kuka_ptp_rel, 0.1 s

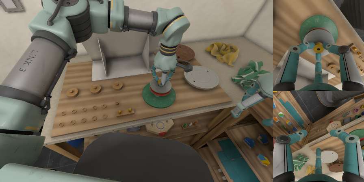R joints 93 63 -61 133 -125 145 148, 325 -297 1048, 0 0 -100, 66 75 0, 72, tips 0 -43 146, 38 22 146, -38 22 146. L joints 107 4 -105 83 -99 94 -132, 496 -49 968, 0 -1 -100, -100 -1 0, 25, tips 0 21 147, 19 -9 146, -16 -10 146. Torso joints 327. Base. Head 8 50. Camera 101 8 1357, 63 9 -77, 14 -99 0

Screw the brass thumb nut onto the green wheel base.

R: GRIP(71.9)
L: PTP_REL {A1 0.20, A2 0.04, A3 -0.20, A4 0.41, A5 -0.07, A6 -0.48, A7 -4.03}
L: GRIP(10.1)
L: SET_index({index_x -1.4, index_y -0.2, index_z 0.0})
L: SET_middle({middle_x -1.5, middle_y -0.5, middle_z -0.2})
